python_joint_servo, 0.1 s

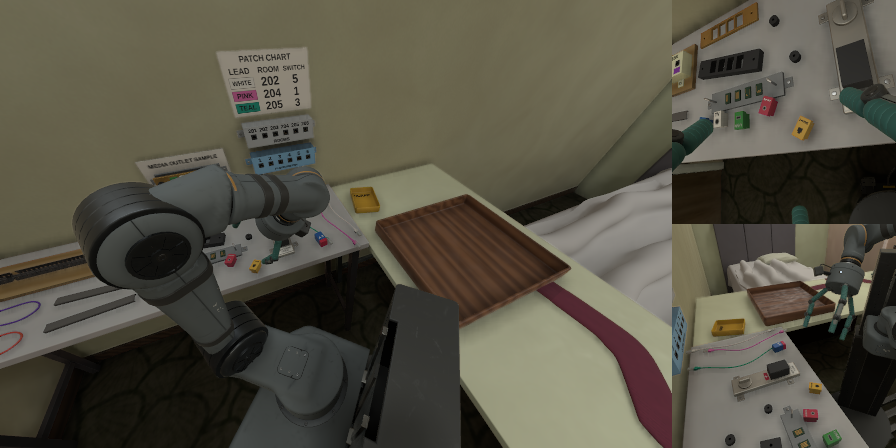R joints -4 113 -7 123 14 90 45, 327 -239 1095, 63 -13 -77, -26 -96 -5, 128. Torso joints 723. Base. Head -69 44. Camera -31 92 1561, 26 -68 -69, -93 -36 0
arm.servo_j([-0.063, 1.979, -0.125, 2.142, 0.251, 1.577, 0.788])
arm.gripper.move(0.128)
torso.move(0.723)
base.move(0.000, 0.000, 0.000)
head.move(-1.205, 0.761)

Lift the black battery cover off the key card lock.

arm.servo_j([-0.063, 1.938, -0.123, 2.150, 0.281, 1.501, 0.816])
arm.gripper.move(0.088)
